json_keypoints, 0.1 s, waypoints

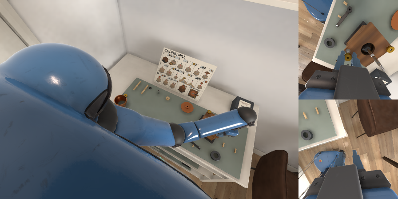R 366 -404 173, 26 2 -97, 9 -100 0, 28. L 532 -95 169, 0 1 -100, 85 53 0, 24. Base. Camera 82 47 882, 40 37 -84, 67 -74 0
{"right": {"points": [335.5, -406.4, 288.6, 364.3, -379.9, 172.7, 368.6, -427.9, 172.8]}, "left": {"points": [532.2, -95.6, 288.7, 550.6, -82.9, 168.8, 513.6, -106.3, 168.6]}, "base": [0.0, 0.0, 0.000]}

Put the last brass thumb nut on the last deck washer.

{"right": {"points": [335.0, -406.1, 288.5, 364.2, -379.8, 172.6, 368.5, -427.8, 172.8]}, "left": {"points": [533.0, -95.3, 264.2, 549.4, -84.4, 144.2, 516.6, -105.2, 144.1]}, "base": [0.0, 0.3, 0.000]}
